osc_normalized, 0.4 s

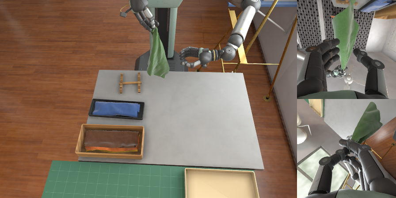R 634 -28 1211, 31 54 -78, -67 -46 -58, 0, tips 0 -2 143, 23 -8 143, 0 11 150, -23 -5 143. L 622 132 987, 9 -99 -12, 100 9 1, 34, tips 0 26 145, 23 -25 146, 0 -25 146, -23 -25 146. Base. Camera 1451 35 1870, -54 -7 -84, -7 100 -4

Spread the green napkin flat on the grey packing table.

[0.007, -0.001, 0.004, -0.109, -0.203, 0.294, 1.00, 0.000, 0.000, 0.000, 0.000, 0.000, 0.000, 0.000, 0.000, 0.000, 0.000, 0.000, 0.000, 0.000, 0.000, 0.000, 0.000, 0.000, 0.000, 0.47, 0.000, 0.000, 0.000, 0.000, 0.000, 0.000, 0.000, 0.000, 0.000, 0.000, 0.000, 0.000, 0.000, 0.000, 0.000]
